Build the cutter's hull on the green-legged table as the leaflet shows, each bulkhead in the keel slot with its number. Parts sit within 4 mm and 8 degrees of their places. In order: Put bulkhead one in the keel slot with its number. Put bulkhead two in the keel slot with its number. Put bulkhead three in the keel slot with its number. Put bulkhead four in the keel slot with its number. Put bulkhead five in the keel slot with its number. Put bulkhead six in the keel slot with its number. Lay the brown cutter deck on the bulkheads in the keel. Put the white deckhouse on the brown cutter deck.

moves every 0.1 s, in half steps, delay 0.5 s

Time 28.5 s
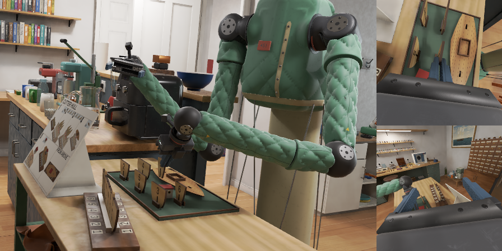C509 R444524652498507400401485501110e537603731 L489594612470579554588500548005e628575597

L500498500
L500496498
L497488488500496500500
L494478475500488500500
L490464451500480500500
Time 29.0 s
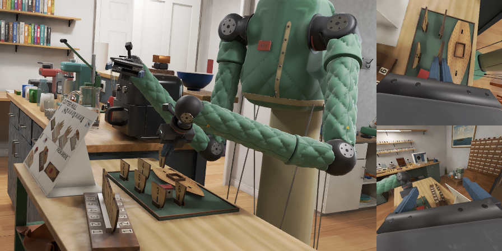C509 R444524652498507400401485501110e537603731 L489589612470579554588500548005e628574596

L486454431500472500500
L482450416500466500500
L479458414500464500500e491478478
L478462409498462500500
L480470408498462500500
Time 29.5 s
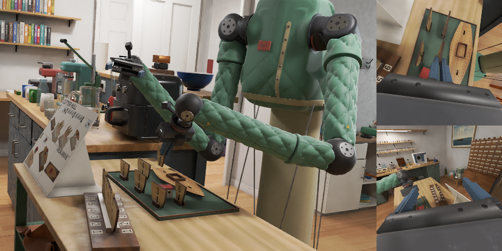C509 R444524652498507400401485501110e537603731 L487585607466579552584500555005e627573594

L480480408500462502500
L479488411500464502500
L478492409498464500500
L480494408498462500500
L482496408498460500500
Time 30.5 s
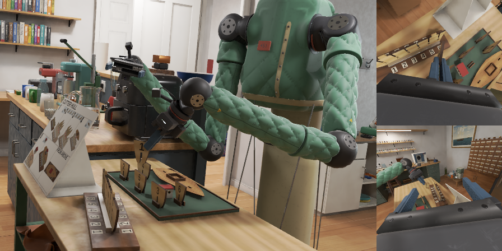C509 R444524652498507400401485501110e537603731 L476574558442578520532499595005e623565588

L482498410498464500500e457476494
L486500415498466500500e457474492
L486502425498468500500
L489506439498474500500e451490510
L493512463500482500500e455502519
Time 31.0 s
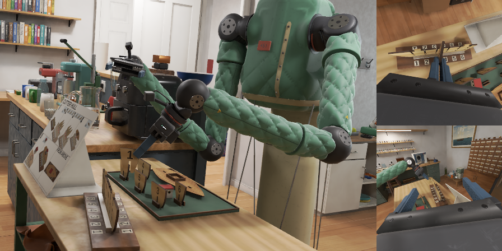C509 R444524652498507400401485501110e537603731 L471574533438578500499499600005e617562586

L498518482500490500500e464506521
L499512496e475502514
hold
hold
hold
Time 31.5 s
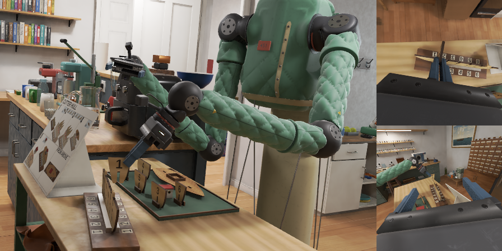C509 R444524652498507400401485501110e537603731 L468576515440578485474499597005e609559586

hold
L500498502e481498507
L500500502e476502512
hold
hold
L502496501
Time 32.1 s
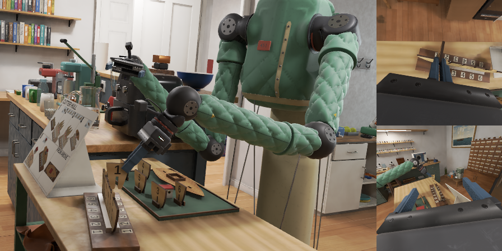C509 R444524652498507400401485501110e537603731 L468578514440578483473500596005e607560588

hold
L502498501
L499506504e480500509
L498514507500498500500e474506519
L498518507e471508523
L499518504e474506521
L500520502
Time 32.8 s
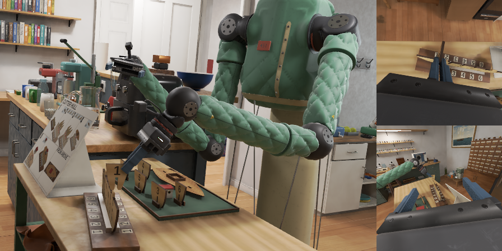C509 R444524652498507400401485501110e537603731 L468579514440578483473500596005e606561590

L502524501
L502526501
L502528501
L502530501
L502532501
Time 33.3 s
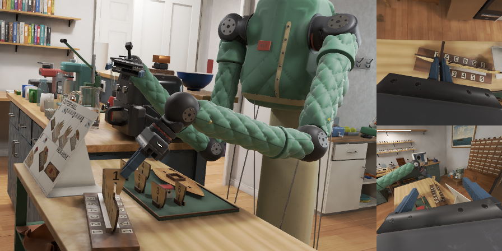C509 R444524652498507400401485501110e537603731 L467583515440578483472499596005e603565595

L500534502
L500534502
L502530501
L502526501
L502516501
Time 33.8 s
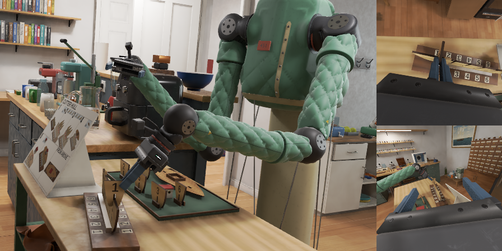C509 R444524652498507400401485501110e537603731 L467592514440578483472500596005e603567597

L502510501
hold
L502500501
hold
hold
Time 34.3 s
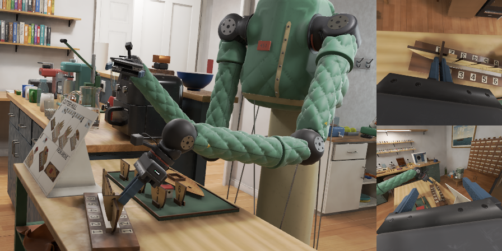C509 R444524652498507400401485501110e537603731 L467600515440578483472500596005e602568599

L502498501500500500514
L502496501500500500517
hold
hold
hold
hold
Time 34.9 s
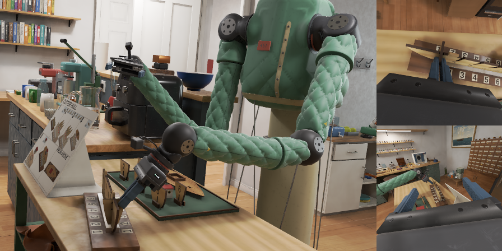C509 R444524652498507400401485501110e537603731 L467601515440578483472500596005e602569599

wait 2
L500482502
L501462504e490482486
L500438516500504500500e494480483
L500428533500512500500e495486487
L494440567500522500500e495498497
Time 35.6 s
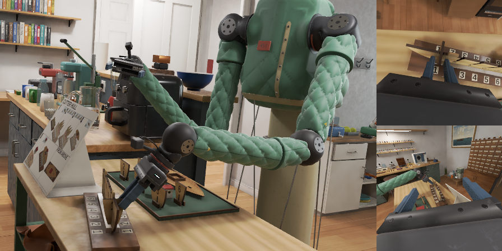C509 R444524652498507400401485501110e537603731 L467601515440578483472500596022e603569599

L488464597500532500510e500508508
L486482614500536500500e499512515
L487488618500538500500e498512517
L488496620502538500500e494512518
L487498618502538500500e492510516
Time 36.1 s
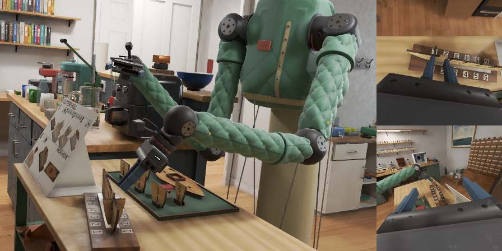C509 R444524652498507400401485501110e537603731 L467588522439578488480500598022e605568597

L488500622500540500500
L490500620500538500500
L489500618502538500500
L490502620502538500500
L492504619500540500500
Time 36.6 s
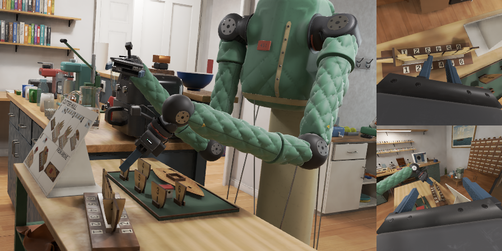C509 R444524652498507400401485501110e537603731 L463586552438578508513500599032e607573602

L493504615500538500500e479502513
L491504615502538500500e474498512
L492504613502538500500
L495506614500538500500
L495508616500538500500
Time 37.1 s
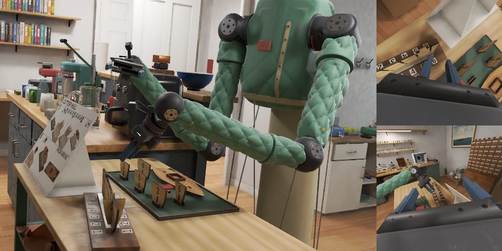C509 R444524652498507400401485501110e537603731 L460587582445579528545500589032e605577608

L495510614500536500500
L495512606500536500500
L495518592500530500500
L498520570500524500500
L501522545502516500500
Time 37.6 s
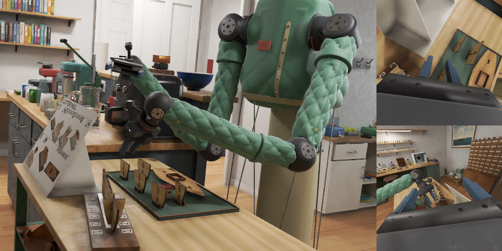C509 R444524652498507400401485501110e537603731 L457589612458579545573500569032e600578613

L501522520
L503514505
hold
hold
hold
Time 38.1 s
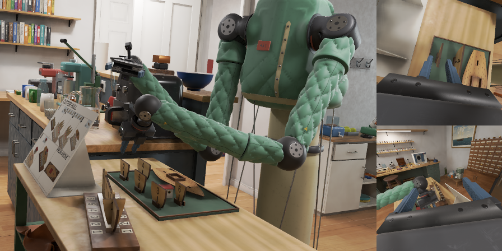C509 R444524653498507400401485501110e537603731 L455594634470579554587500549032e594579619

hold
hold
L504496499
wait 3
L504512499
L504528499
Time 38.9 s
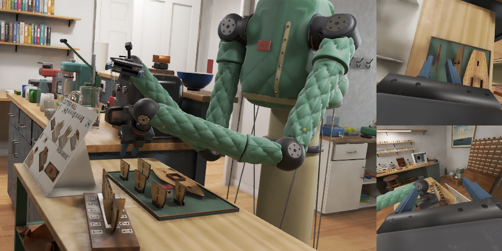C509 R444524653498507400401485501110e537603731 L455596634470579554587500549032e594580619

L504544499498500500500
L502548500
L504542499
L504528499e496498499
L504512499
hold
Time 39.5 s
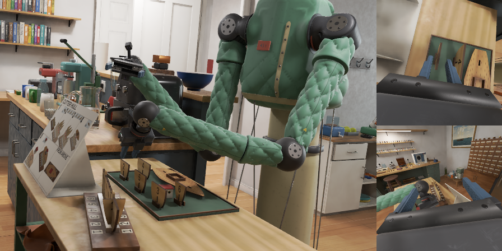C509 R444524653498507400401485501110e537603731 L455601634470579554587500548032e595581620

hold
L502496501500502500468
hold
hold
hold
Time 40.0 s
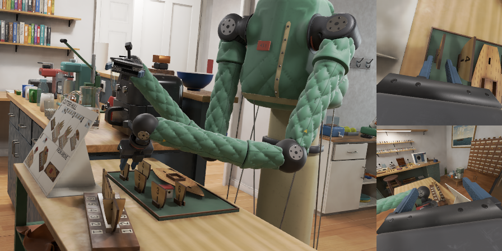C509 R444524653498507400401485501110e537603731 L456609634470579554587500549032e597582621

hold
hold
L502484500
L502466500
L502444500
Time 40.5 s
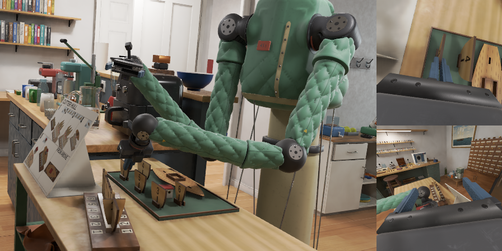C509 R444524653498507400401485501110e537603731 L455609634471579554588500548005e596581621

L504434501
L502430501
L502436501
L502452501
L504466499
L502480500
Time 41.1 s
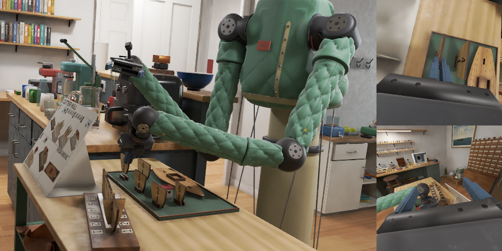C509 R444524653498507400401485501110e537603731 L455600634471579554588500548005e595580619

hold
hold
L504498501
hold
hold
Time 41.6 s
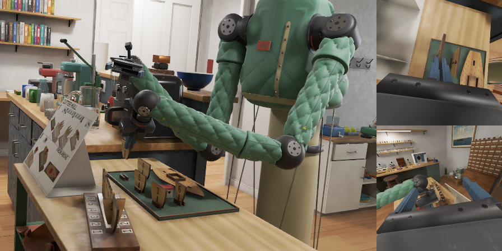C509 R444524653498507400401485501110e537603731 L455589634471579554588500548005e593578617

hold
L504498501
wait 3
L503488487500494502500
L505478470500488502500
L507468445500480500500
L507460426500472500500e509486471
L507458408500466500500
L509460399500464500500
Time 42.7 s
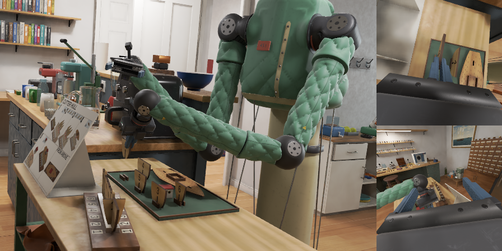C509 R444524653498507400401485501110e537603731 L456589634471579554588500548005e594578617

L509468399500464500500
L508472397498462500500
L510482397498462500500
L511488401499464502500
L511492399500462502500
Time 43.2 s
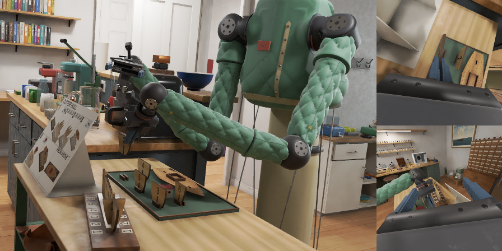C509 R444524652498507400401485501110e537603731 L457581616459579546574500567005e598576611

L512496394500462500500
L510496397500462500500e504486481
L511496399498462500500e504486481
L513496398498462500500e498486482
L514498396498462500500e494486485
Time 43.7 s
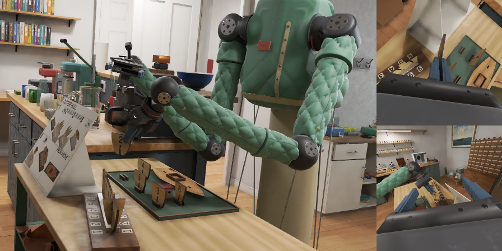C509 R444524653498507400401485501110e537603731 L459576589446579530548500588005e603575607

L513498398500462500500e490484486
L513500398500462500500e488482484
L513500398498462500500
L512500405498466500500e471488501
L512502413498468500500e450498524
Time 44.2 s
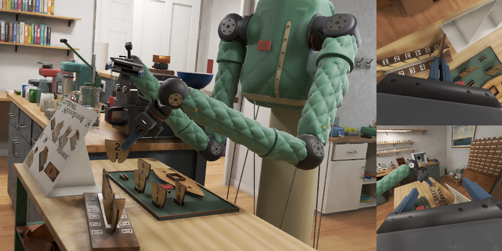C509 R444524652498507400401485501110e537603731 L461576561439579510516500599005e605573602

L508506432498474500500e442504541
L505514462498482499500e451504536
L504516481e465500525
L502512493500496500500
hold
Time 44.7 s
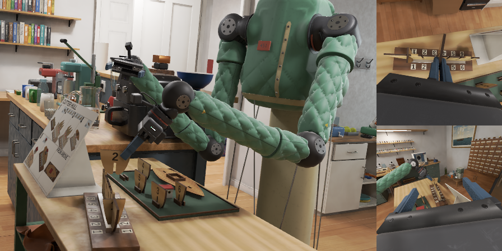C509 R444524652498507400401485501110e537603731 L464577535439579490484500599005e601571602

L504498501
hold
hold
L502498501
L502500501
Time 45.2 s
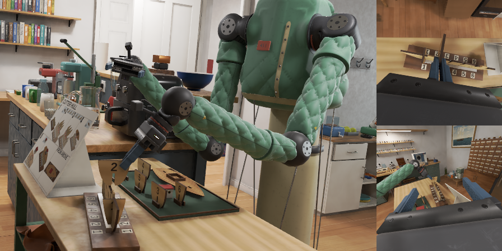C509 R444524653498507400401485501110e537603731 L465580527441579483473500596005e595573608

hold
hold
hold
hold
hold
L500496502
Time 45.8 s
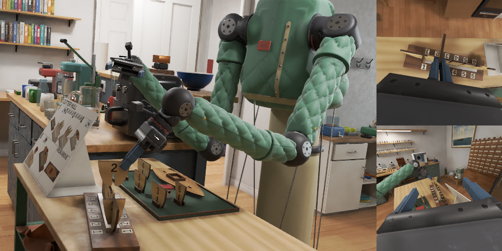C509 R444524652498507400401485501110e537603731 L465581527441579483473500596005e595573609

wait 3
L502506501
L500516502
L500522502
L502524501
L502526501
L502528501
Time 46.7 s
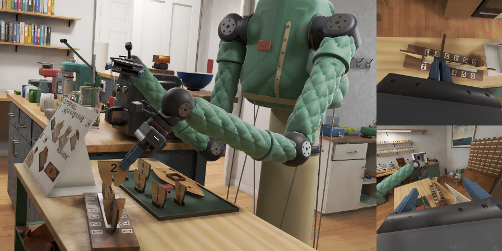C509 R444524652498507400401485501110e537603731 L465581527441579483473500596005e595573609

L502528501
L502532501
L502532501
L502534501
L502532501e497496495
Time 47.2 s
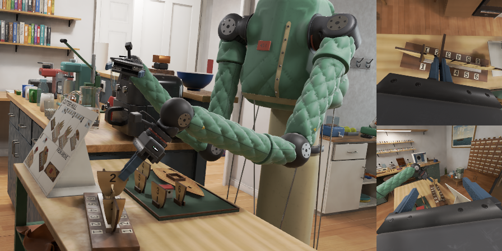C509 R444524652498507400401485501110e537603731 L465589527441579483473500596005e596574611

L502526501
L502518500
L502510501
hold
L502500501
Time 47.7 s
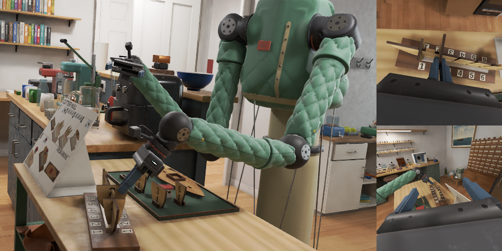C509 R444524652498507400401485501110e537603731 L465598527441579483473500596005e597576612

hold
hold
L502498500500500500514
L502496500500500500517
hold
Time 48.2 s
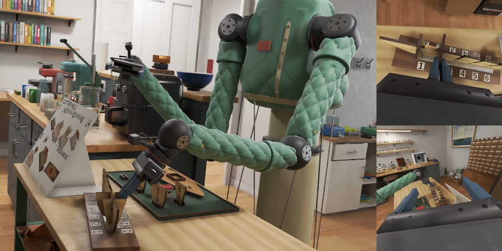C509 R444524653498507400401485501110e537603731 L465601527441579483473500596005e597577613

hold
hold
L502478501
L503458503500502500500
L506436509500508500500
L511426518500516500500
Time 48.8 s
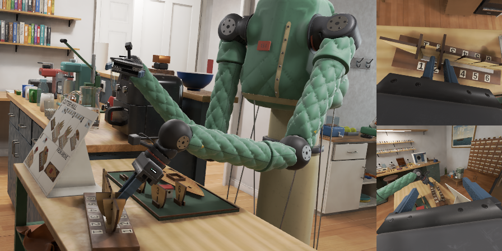C509 R444524652498507400401485501110e537603731 L465601527441579483473500596022e597577613

L518440531500526500500e508486475
L524466541500534500510
L527484545500540500500
L526492547500542500500
L528498547500542500500
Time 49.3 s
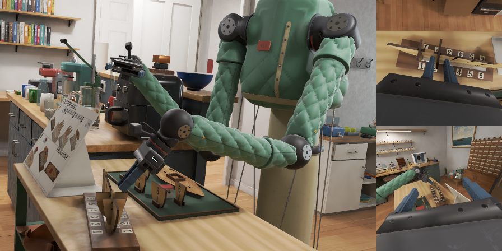C509 R444524652498507400401485501110e537603731 L465590529440579487478500598022e597575611

L528500549502540500500
L528500549502540500500
L528500549500542500500
L528502547500542500500
L528502547502540500500e510490481
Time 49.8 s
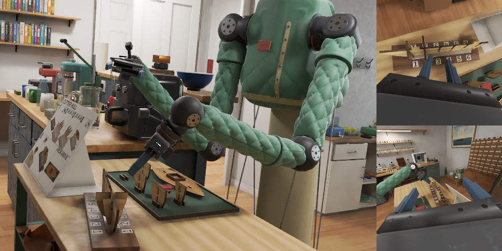C509 R444524652498507400401485501110e537603731 L471586540439579506512501599032e604576608

L530504546502540500500
L531504544500540500500
L530506548500542500500
L530506546502540500500
L531510544502540500500
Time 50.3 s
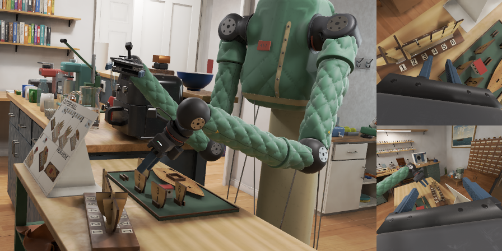C509 R444524652498507400401485501110e537603731 L478587552446579528547500588032e610577605

L531514544500540500500
L528518539500534500500
L522520532502528500500
L515526521502518500500
L509524512500510500500
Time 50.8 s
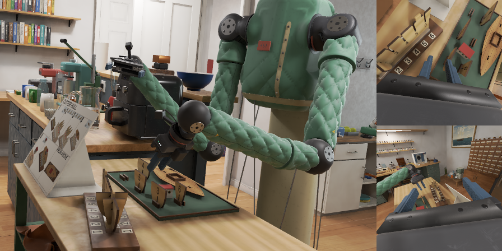C509 R444524652498507400401485501110e537603731 L486589564459579546575500566032e613576603

L503516505
hold
hold
L502496501
L502498501
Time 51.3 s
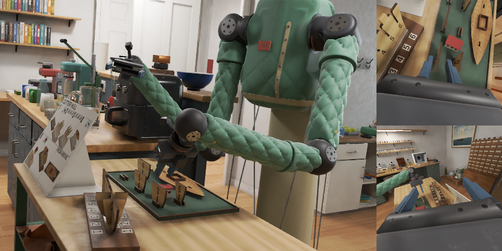C509 R444524652498507400401485501110e537603731 L491596570470579554587500549032e615577603

L502510501
L500526502
L500542502
L499548502
L500542502
L500528502
